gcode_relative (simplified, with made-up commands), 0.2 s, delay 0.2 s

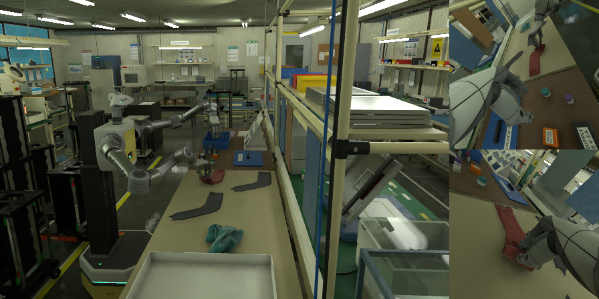R 618 -127 844, 18 13 -97, 75 62 22, 4, tips 16 36 135, 25 56 136, 7 57 136, -11 52 131. L 635 340 991, 0 0 -100, -37 93 0, 44, tips 14 -21 134, 25 -81 135, 6 -81 135, -11 -82 131. Base. Camera 847 -2064 1560, -5 96 -27, 100 5 -1

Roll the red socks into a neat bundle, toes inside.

T1 G91 G1 X5.0 Y10.3 Z10.9 A-4.6 B4.5 C3.9 S0.0
T1 M100 (index) -0.3 -1.6 -0.6
T1 M100 (middle) 0.0 -1.1 -0.4
T2 G91 G1 X0.0 Y0.0 Z0.0 A0.0 B0.0 C0.0 S44.6
